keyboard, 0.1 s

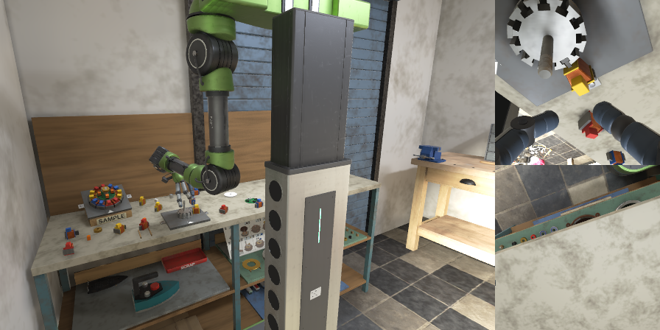R 410 267 1368, 0 100 0, -96 0 -27, 126, tips 0 -75 146, 12 74 147, -12 74 147. L -264 418 1153, 38 92 8, 9 -13 99, 65, tips 0 21 145, 12 -100 131, -12 -22 147. Base. Camera 519, 0 23 97, 100 1 0

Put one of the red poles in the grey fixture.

L> a21 r2 s13 k1 e3 j5 index 0 -1 -1
